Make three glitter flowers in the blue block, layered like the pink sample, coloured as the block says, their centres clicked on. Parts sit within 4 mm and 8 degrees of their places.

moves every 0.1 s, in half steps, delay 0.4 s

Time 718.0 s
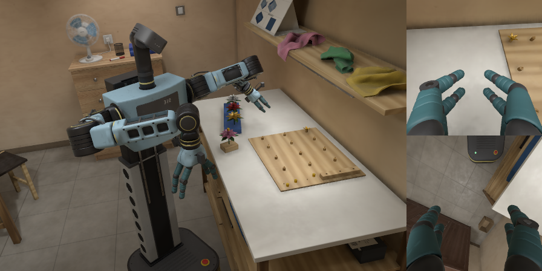C529 R478655458500600500576500565112t519434631i519566631m481566631r481434631e402612461 L571707696564576508511501401033t519525631i519475631m481475632r481525631e541624629

L624522423500490500500
L626522424500492500500
L623522425500492500500
L618520429500492500500
L595516441
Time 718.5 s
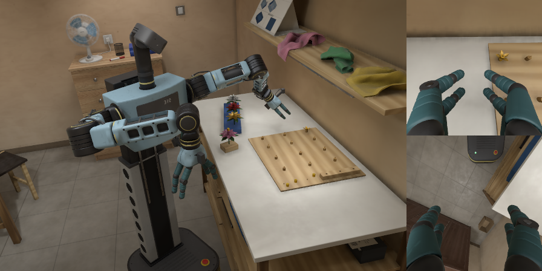C529 R478655458500600500576500565112t519434631i519566631m481566631r481434631e402612461 L598713679563577512518500402033t519525631i519475631m481475632r481525631e544621618

L570510457499494497500
L540504474
hold
hold
hold
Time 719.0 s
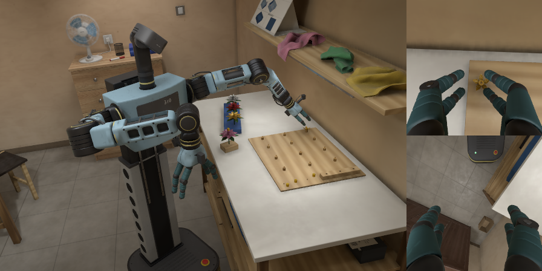C529 R478655458500600500576500565112t519434631i519566631m481566631r481434631e402612461 L620718666562577515523500403033t519525631i519475631m481475632r481525631e546626615

hold
L497498501
hold
hold
hold
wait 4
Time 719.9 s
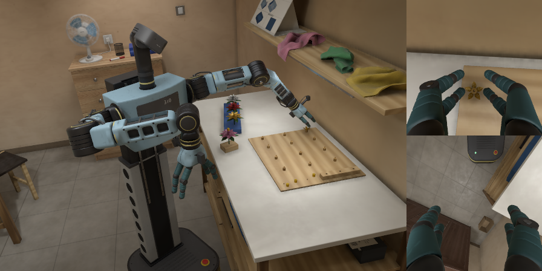C529 R478655458500600500576500565112t519434631i519566631m481566631r481434631e402612461 L623718665563576515524500403033t519525631i519475631m481475632r481525631e546627615

L496496500
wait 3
L496512500e498506508
L494526499e498516515
L494536499500498500500e497522517
L495538502
L496528500
L496518500t500494500i500506500m500506500r500495500
L497508498i500510500
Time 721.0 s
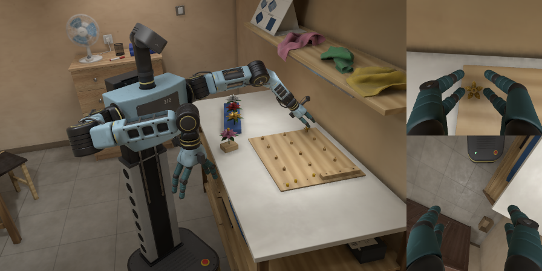C529 R478655458500600500576500565112t519434631i519566631m481566631r481434631e402612461 L623719665563576515524500403033t519525631i519475631m481475632r481525631e546628616

L497504498t500494500i500505500m500506500r500495500
Lt500494500i500505500m500506500r500495500
Li500503500m500501500r500495500
Lt500498499i500504499m500505498r500496499
hold
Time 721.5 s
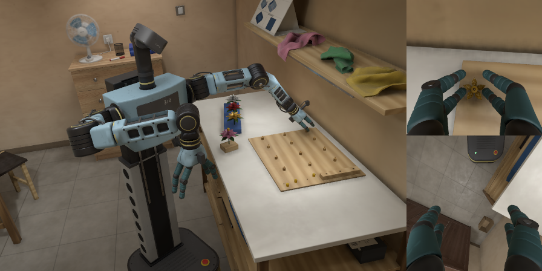C529 R478655458500600500576500565112t519434631i519566631m481566631r481434631e402612461 L622725665562577516525500403025t519520631i519480631m481479632r481522631e546631618

hold
hold
L497488501m500504499r500497499
L497478501
L498470499
